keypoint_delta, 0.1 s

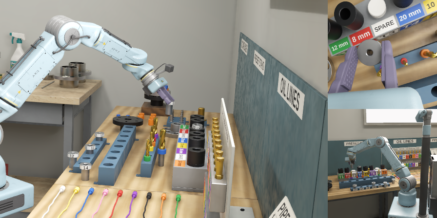R 36 363 1957, 67 71 -20, -28 0 -96, 35. Base. Camera 563, 1 20 98, 100 -6 0

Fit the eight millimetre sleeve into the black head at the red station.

R547495512493499475514499542 B500500500
